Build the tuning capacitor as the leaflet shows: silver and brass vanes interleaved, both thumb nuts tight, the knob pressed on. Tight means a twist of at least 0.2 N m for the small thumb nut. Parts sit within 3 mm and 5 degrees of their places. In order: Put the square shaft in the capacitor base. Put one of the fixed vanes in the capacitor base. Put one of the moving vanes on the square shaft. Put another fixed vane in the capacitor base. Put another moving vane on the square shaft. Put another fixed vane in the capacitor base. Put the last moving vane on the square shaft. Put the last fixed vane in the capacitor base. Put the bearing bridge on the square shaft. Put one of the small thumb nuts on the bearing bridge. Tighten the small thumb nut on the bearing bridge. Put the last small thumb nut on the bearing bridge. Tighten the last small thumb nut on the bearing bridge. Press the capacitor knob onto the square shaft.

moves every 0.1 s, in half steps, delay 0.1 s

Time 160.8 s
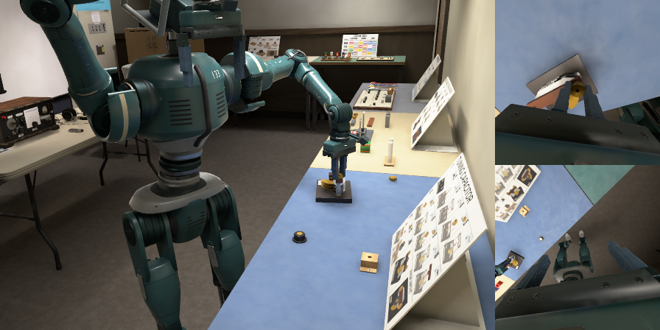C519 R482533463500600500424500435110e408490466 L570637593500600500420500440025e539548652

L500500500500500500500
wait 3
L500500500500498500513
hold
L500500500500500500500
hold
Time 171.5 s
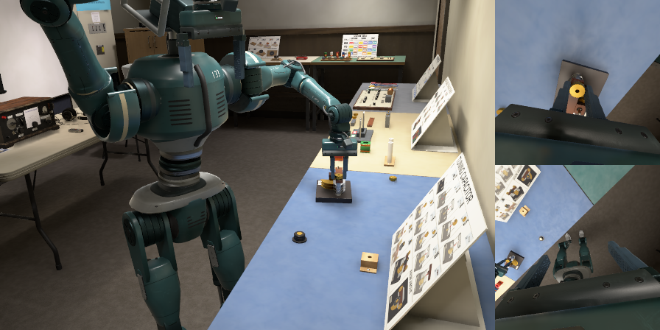C519 R482533463500600500424500435110e408490466 L570637593500600500401500511025e535557654

L500500500500522500500
L500500500500566500500e499498502
L500500500500598500500
L500500500498608499500
L500500500498610499500e504490498
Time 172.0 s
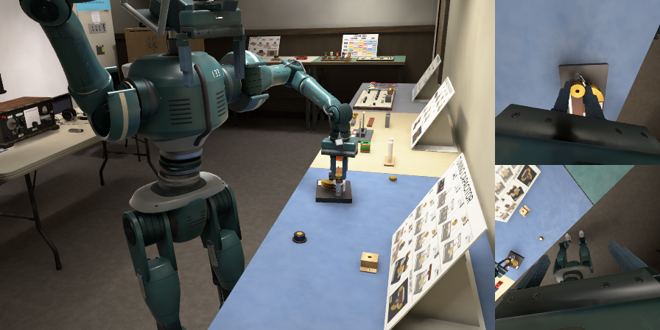C519 R482533463500600500424500435110e408490466 L570637593500600500428500569025e536555654

L500500500500610497500
L500500500500610497500e500496500
L500500500500612497500
L500500500498612499500
L500500500498610499500e500494500
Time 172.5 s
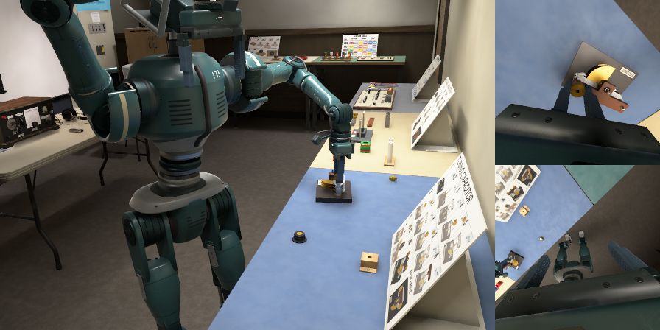C519 R482533463500600500424500435110e408490466 L570637593500600501515500599025e537553653

L500500500498610499500
L500502500498610499500
L500502500498610499500e500494503
L500502500497610498500
L500502500497612498500
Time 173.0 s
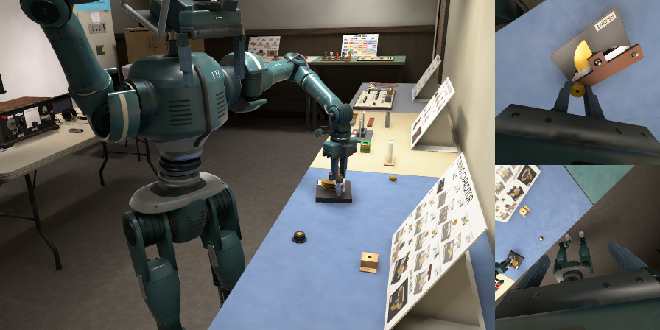C519 R482533463500600500424500435110e408490466 L570637593500600500597500526025e538551653

L499502502500610497500e500496500
L500502500500610497500
L500502500500610497500
L500502500500612497500e500498500
L500502500500612497500
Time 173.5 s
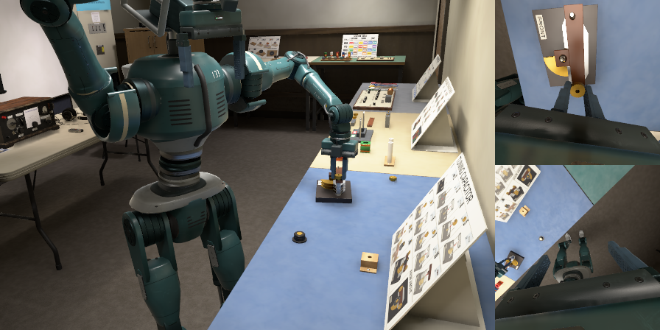C519 R482533463500600500424500435110e408490466 L570637593500600500577500436025e539549652

L500502500500610497500
L500502500498610499500e499496502
L500502500498612499500
L498502499498612499500
L498502499498610499500
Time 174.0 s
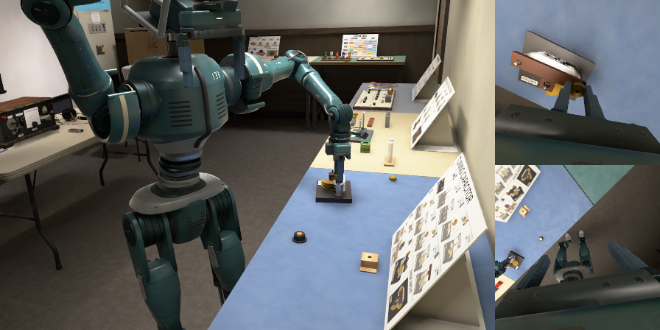C519 R482533463500600500424500435110e408491466 L570637593500600501471501404025e539548652

L498502499497610498500e500494500
L498502499498590499500
L498502499498546499500
hold
hold
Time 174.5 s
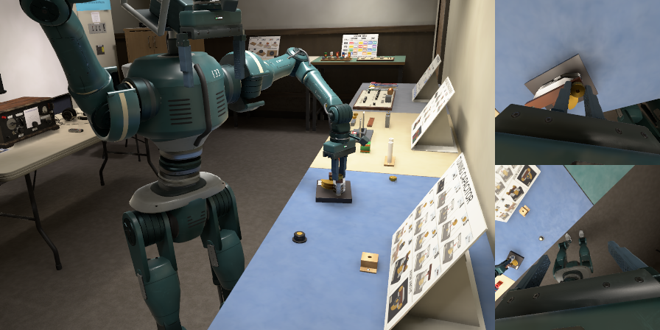C519 R482533463500600500424500435110e408490466 L570637593500600500421500439025e540546651

hold
L498502499500500500513
hold
hold
hold
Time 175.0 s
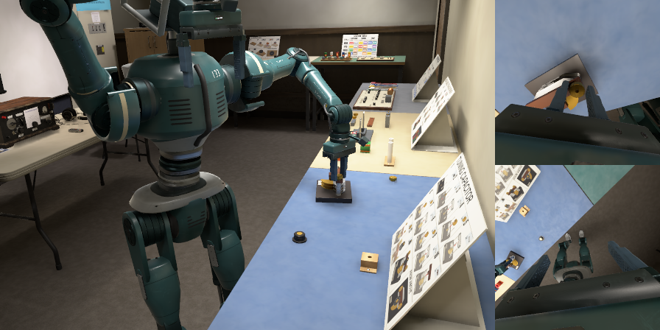C519 R482533463500600500424500435110e408490466 L570638593500600500421500439038e540547651

L500500500500478500500
L500500500500434500500e495510504
L500500500499400502500
L502498501499390502500
L502498501502390501500
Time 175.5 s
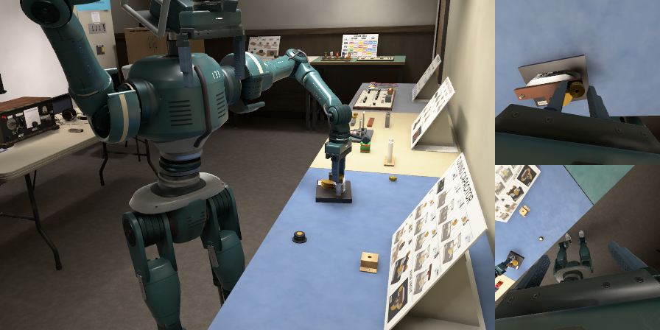C519 R482532463500600500424500435110e408490466 L570637593500600500474500403038e539548652

L500500500502390501500e499510502
L500500500499390502500
L500500500499390502500
L500500500502390501500e499508502
L501500498502388501500
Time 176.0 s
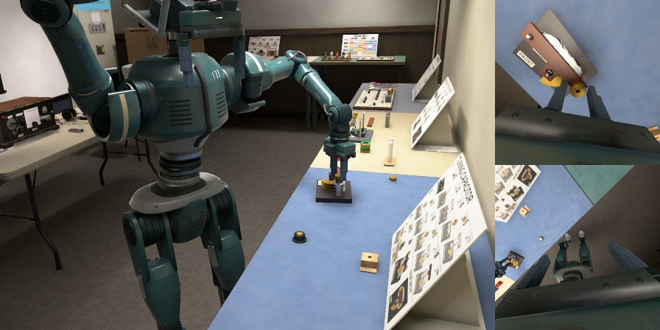C519 R482533463500600500424500435110e408491466 L570637593500600500563500423038e538549652

L500500500500390500500
L502500501499390502500e496508505
L500500500499390502500
L500500500500390500500
L498502499502390501500e498506503
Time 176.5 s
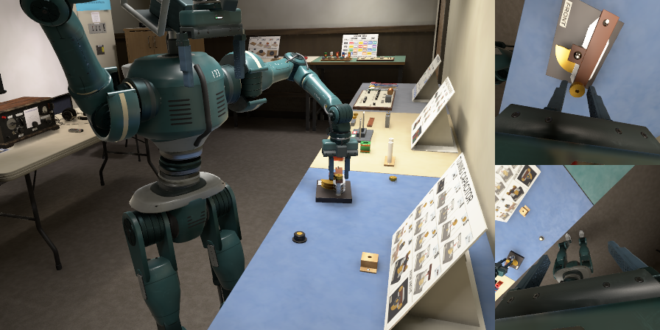C519 R482533463500600500424500435110e408490466 L570637593500600500596500528038e538551653

L500500500499390502500
L500500500499388502500e495510504
L500500500500388503500
Re500500500 L500500500502390501500e496510502
L500500500502390501500
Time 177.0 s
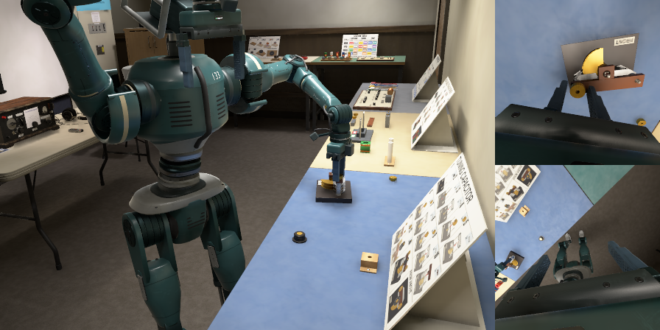C519 R482533463500600500424500435110e408491466 L570637593500600500533500594038e537553653

L500500500499390502500e494510501
L502500501499390502500
L502500501500390500500e497506500
L500500500502392501500
L500498500500390503500e497510500
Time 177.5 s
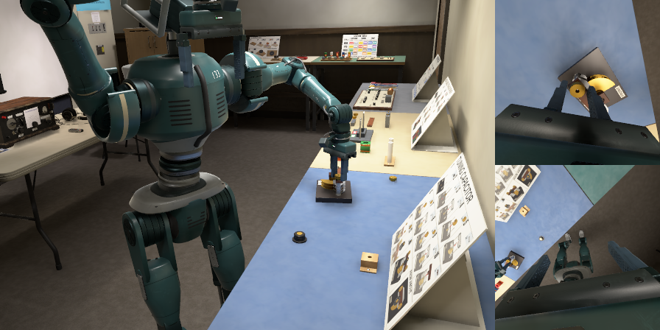C519 R482533463500600500424500435110e408490466 L570638593500600500427500568038e536555654

L500500500499388502500
L500502500500410500462e492514504
L500500500500456500500
hold
hold
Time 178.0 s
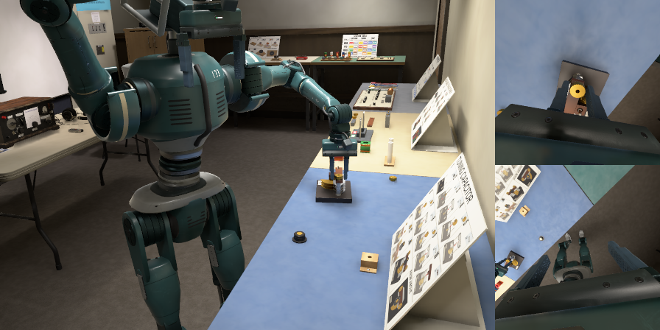C519 R482533463500600500424500435110e408490466 L570637593500600500401500512025e535558654

L500500500500500500500
hold
L500500500500522500500
L500500500500564500500
L500500500501596498500
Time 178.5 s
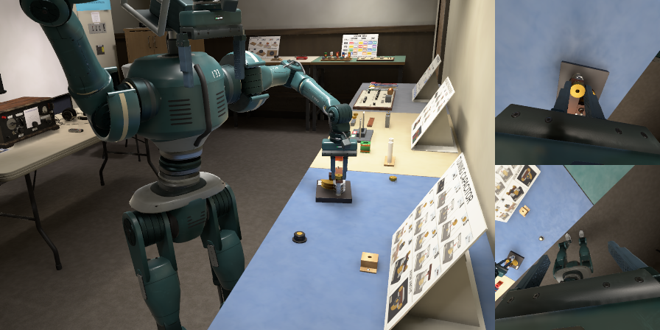C519 R482533463500600500424500435110e408490466 L570637593500600500410500543025e535556654

L500500500501606498500e503494500
L500500500501608498500
L500502500500608497500
L500502500500606497500e503492500
L500502500500608497500
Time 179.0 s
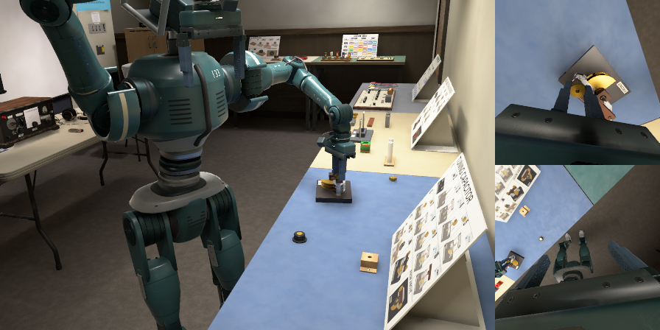C519 R482533462500600500424500435110e408490466 L570637593499600500480500598025e537554653

L500502500500608497500
L500504500500608497500e501492498
L500504500498608499500
L500504500498608499500e500496500
L499506502498608499500
